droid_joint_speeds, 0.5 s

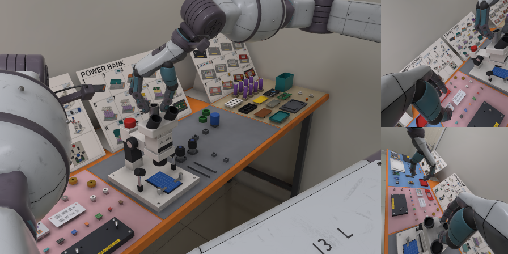R joints 119 26 -85 107 62 -66 43, 717 130 262, 7 -1 -100, 74 67 4, 24, tips 21 36 153, 30 81 154, 6 80 154. L joints 97 75 -64 107 79 -60 12, 726 419 225, 0 0 -100, -94 33 0, 42, tips 21 -27 153, 30 -89 155, 6 -89 154. Torso joints 408. Base. Camera 129 645 608, 59 -66 -47, -75 -66 -2

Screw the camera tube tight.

[-0.10, -0.03, 0.17, -0.39, 1.08, 0.10, -1.99, 0.79, 0.000, 0.000, 0.000, 0.000, 0.000, 0.000, 0.000, 0.000, 0.000, 0.01, 0.00, 0.01, 0.00, 0.00, -0.01, 0.00, 0.65, 0.000, 0.000, 0.000, 0.000, 0.000, 0.000, 0.000, 0.000, 0.000, -0.005, 0.000, 0.000, 0.000]
